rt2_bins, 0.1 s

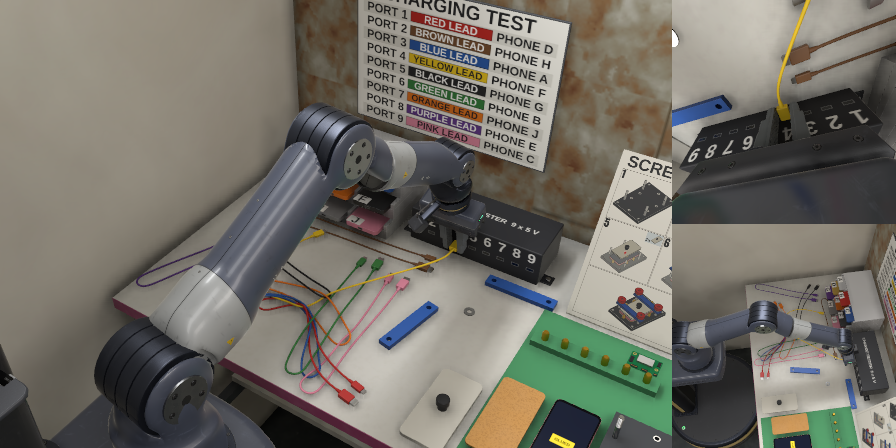R 723 -90 41, 25 0 -97, 0 100 0, 19. Base. Camera -325 -537 980, 65 44 -62, 55 -83 -2

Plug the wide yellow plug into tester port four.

0 127 129 133 128 128 128 186 128 128 128
